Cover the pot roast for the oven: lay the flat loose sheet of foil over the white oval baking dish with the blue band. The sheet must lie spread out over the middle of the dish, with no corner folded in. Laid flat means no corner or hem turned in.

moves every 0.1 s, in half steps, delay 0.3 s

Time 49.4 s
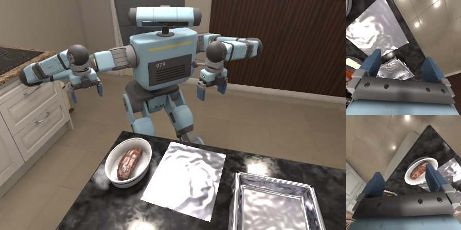C535 R413627465500600500586500552094e334625509 L540622464500600500585500552094e598600543

hold
R500496500 L500496500
R500488500e500488500 L500488500e500488500
R500478500e499476502 L500478500e500476500
R500468500e500466500 L500466500e500466500
R500458500e501462498 L500458500e500460500
R500448500e502454497 L500448500e498452499
R500448500e501454498 L500448500e497452501
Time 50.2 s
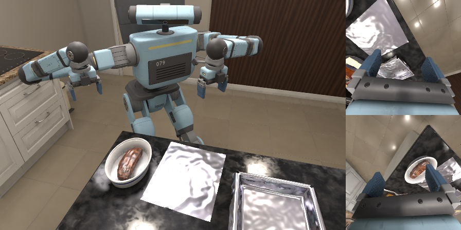C535 R413623465500600500586500552094e334620508 L541617464500600500585500552094e597595543

R500458500e500460500 L500458500e500460500
R500460500e500460500 L500460500e500460500
R500460500e499460502 L500462500e500460500
R502464501e500462500 L500464500e500462500
R500462500e500462500 L500462500e500462500
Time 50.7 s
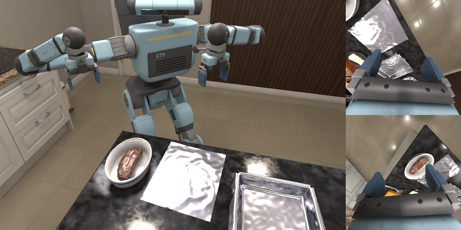C535 R413609465500600500586500552094e335608508 L540604464500600500585500552094e597582543

R500460500e500460500 L500458500e500460500
R500462500e499460502 L500462500e500462500
R500466500e499464502 L500466500e500464500
R500464500e500466500 L500464500e500464500
R500462500e500464500 L500462500e500462500
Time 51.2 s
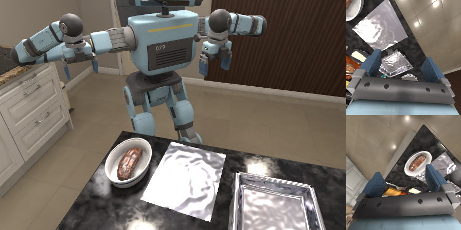C535 R413599465500600500586500552094e334597508 L540593464500600500585500552094e597572543

R500462500e500462500 L500464500e500464500
R500466500e500464500 L500466500e500464500
R500466500e500466500 L500466500e500464500
R500464500e500464500 L500464500e500466500
R500466500e500466500 L500466500e500466500
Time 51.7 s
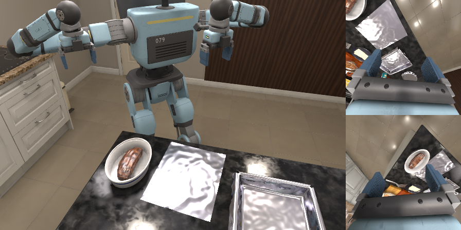C535 R413589465500600500586500552094e335587508 L540583464500600500585500552094e597561543

R500470500e499468502 L500470500e501468498
R500480500e497468505 L500480500e503474499
R500490500 L500490500e503486499
L500498500
hold
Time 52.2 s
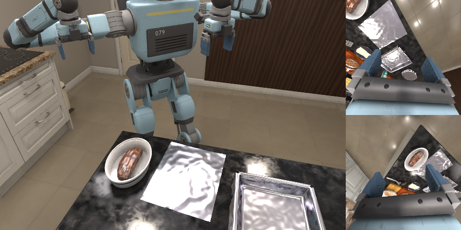C535 R413580465500600500586500552094e334578508 L540575464500600500585500552094e597553543

hold
hold
hold
R501502498
R506510495498498496500
R510522490495496489500
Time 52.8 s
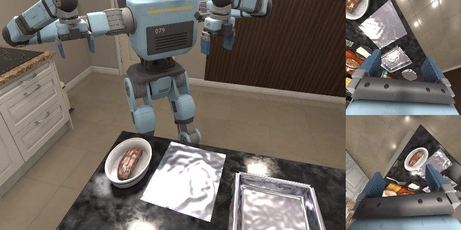C535 R413580465500600500586500552094e334577509 L540575464500600500585500552094e598552543

R514532483492492483500e493518517
R520542478489490480500e492524519
R525552471485488475500e490526525
R530558467480486472500e490530529
R533562467477484470500
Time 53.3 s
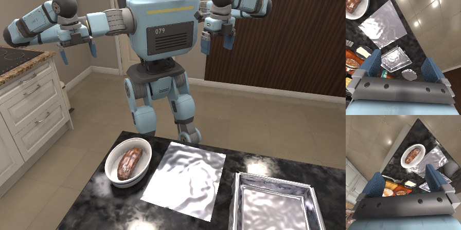C535 R416587462511599495582493556094e333580512 L540575464500600500585500552094e598553543

R534562468474482467500
R536562469468480466500e488540543
R535558473464480468500e489548544
R536552479463482469500e494546540
R539546483463484469500e496544538
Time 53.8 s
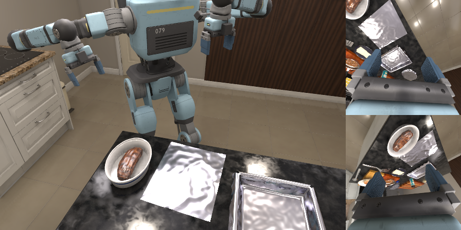C535 R426604453541588478569486571094e329589521 L540575464500600500585500552094e598552543

R537538489463486472500e498544535
R532530495464488475500e501544534
R529524500467490477500
R525516503472492481500
R519512504477496487500
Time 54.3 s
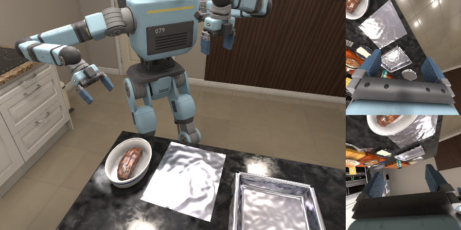C535 R436616449566563460554496584094e328601530 L540575464500600500585500552094e598552543

R513508502484498491500
R508504503492498494500
hold
hold
hold
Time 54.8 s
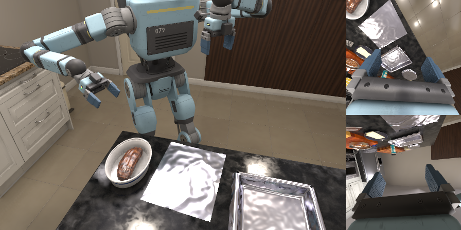C535 R440619449575546453551506586094e329606535 L540575464500600500585500552094e598552543

Re505518503
Re512542508
Re518556510
Re522562510
Re526564511
Re529566510
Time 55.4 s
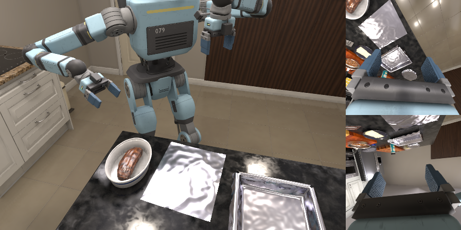C535 R440619449575546453551506586094e331614536 L540575464500600500585500552094e598552543

Re533566508
Re539566507
Re543566508
Re547566506
R500500500e548564504
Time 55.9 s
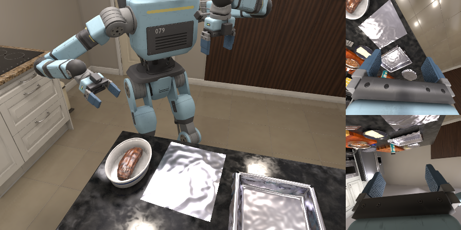C535 R440619449575546453551506586094e340632539 L540575464500600500585500552094e598552543

Re552562502
R501500498499500502500e553558500
R517510497495502507500e537534489 L505500506
R538522494494506515500e514508476 L513500514e517486514
R558532494491508523500e510496458 L526500523e532474524
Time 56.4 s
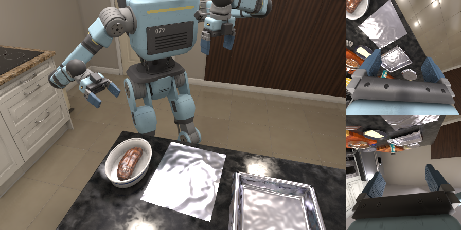C535 R440619449575546453550506586094e354649540 L540575464500600500585500552094e598552543

R569538492488508528500e517498446 L539500534e545482533
R577542490487508530500e532508439 L549500546
R582544491488510528500e549516436 L557500551
R580544490488510528500e562524441 L562500558
R579546491490510529500e573528446 L568500564
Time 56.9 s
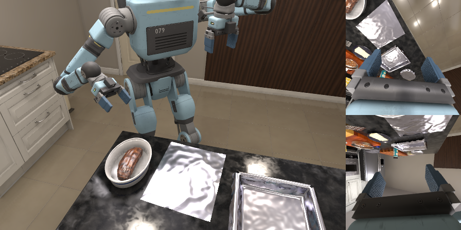C535 R454627447562555444553523582094e360651528 L547575470500600500585500552094e608549550

R579546491490510529500e582530452 L570498568
R577546490488508528500e586532460 L572500569e564482576
R577548490487508530500 L570500568e559478580
R576548492488510531500 L568498566e556494577
R576548492490510529500 L565500561e551506571
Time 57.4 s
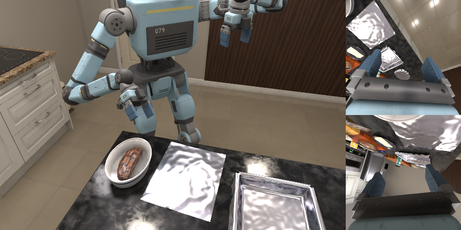C535 R476640445540562433551546573094e381659514 L565575487500600499586500552094e626548567

R576550492488508528500 L561500556
R574552491488508528500 L552500548
R572552491488510528500 L540500540
R572554491488510528500 L530500528
R571556493488508528500 L519500518
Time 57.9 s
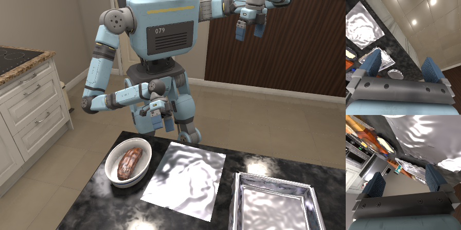C535 R498654442516562423540567562094e405664507 L582575505500600499585500552094e639549587

R563558493490508529500
R556558493491510528500 L502500501
R545552495489510526500
R534544497489508526500
R523534499492506522500 L500500500
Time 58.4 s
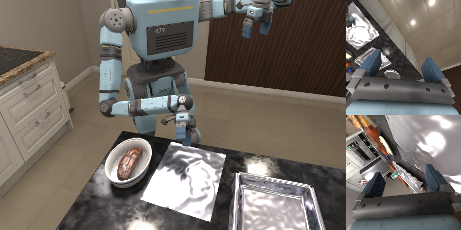C535 R517669440492553416524583550094e428666505 L588575511500600500585500552094e642550592

R516526499495504514500
R507516500
hold
hold
R498500499
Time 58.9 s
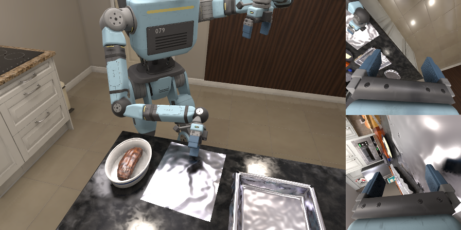C535 R524679439477543413510590542094e438665505 L588575510500600500585500552094e642550592

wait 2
R500502500
R500506500
R500510500
R500512500
R500512500
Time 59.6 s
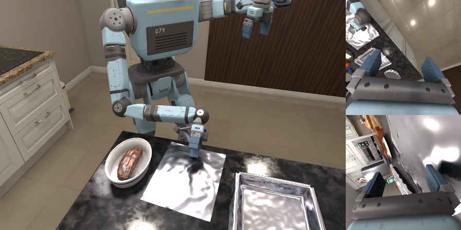C535 R524680439478544413511590542094e438665505 L588575510500600500585500552094e642550592

R500512500
R500512500
R500500500
hold
hold
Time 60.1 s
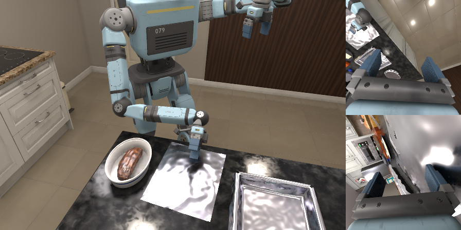C535 R524682439478544413511590542093e438665506 L588575511500600500585500552094e642550592

hold
hold
hold
R502502511
R506502526
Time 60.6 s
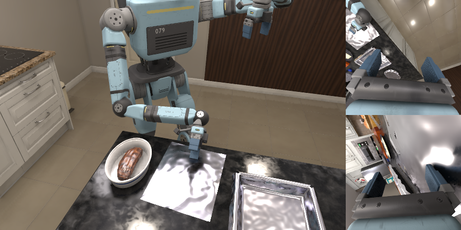C535 R524682439478544413511590542094e438665506 L588575511500600500585500552094e642550592

R513502545
R515502559
R518502566
R517502563
R514502553
